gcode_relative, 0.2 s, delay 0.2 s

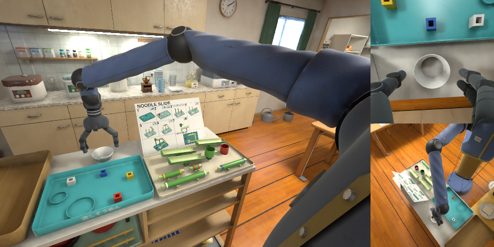R 976 -57 87, 0 0 -100, 47 88 0, 123, tips 0 -74 177, 15 72 178, -15 72 178. Base. Camera 173 191 595, 60 -67 -44, -73 -69 5

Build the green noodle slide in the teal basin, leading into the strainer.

G91 G1 X0.9 Y0.2 Z-19.7 A0.0 B0.0 C0.0 S123.6
